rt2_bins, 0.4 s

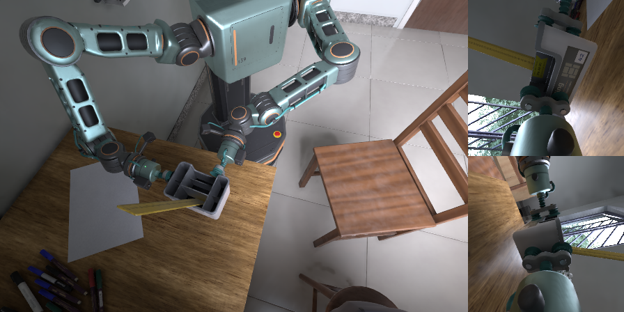R 476 -450 121, 76 65 -8, 6 4 100, 0. L 525 -355 121, 65 -75 -8, -4 6 -100, 0. Camera 760 -402 663, -44 19 -88, 47 88 -5

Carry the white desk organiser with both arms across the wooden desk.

0 119 136 98 128 128 140 255 114 138 98 129 128 140 255
